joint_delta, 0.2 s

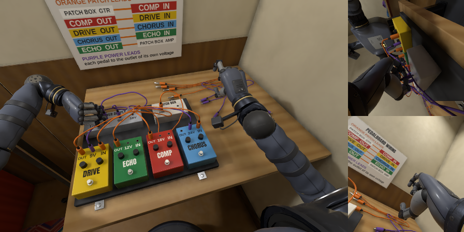R joints -4 41 1 139 -10 -42 48, 520 -285 162, 86 0 -50, 50 -1 86, 34, tips 15 13 110, 15 81 111, 7 43 74, -10 40 66, -22 39 60. L joints 62 30 -50 63 129 -106 -160, 535 99 79, 7 -90 -42, 100 7 -1, 0, tips 16 -37 107, 19 -55 109, 7 -45 63, -10 -43 56, -22 -42 50. Torso joints 585. Base. Head -16 48. Camera 125 -23 475, 64 -19 -74, -28 -96 0

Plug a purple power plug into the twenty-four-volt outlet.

R505500496498500498499499t500500500i500500499m500500499r500500499l500500500 L499495498481493494488500t504479486i504520485m500500500r500500500l501500500 B500500500 E500500
